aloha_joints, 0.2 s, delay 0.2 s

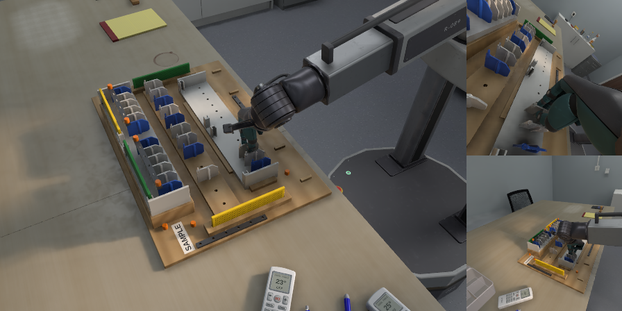R joints -4 80 141 -34 -92 110, 650 -69 66, 1 1 -100, -23 -97 -1, 5, tips 15 36 122, 23 55 121, 7 58 123, -8 28 65, -17 30 56. Torso joints 621. Base. Camera 1000 550 774, -31 -62 -73, -89 46 -1
[-0.065, 1.403, 0.141, -0.601, -1.606, 1.914, 0.05, 0.015, 0.036, 0.122, 0.023, 0.055, 0.121, 0.007, 0.058, 0.123, -0.008, 0.028, 0.065, -0.017, 0.030, 0.056, 0.621, 0.000, 0.000, 0.000]

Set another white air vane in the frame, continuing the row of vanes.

[-0.065, 1.403, 0.141, -0.601, -1.605, 1.914, 0.11, 0.015, 0.034, 0.122, 0.023, 0.060, 0.123, 0.007, 0.061, 0.123, -0.008, 0.029, 0.069, -0.017, 0.030, 0.062, 0.621, 0.000, 0.000, 0.000]
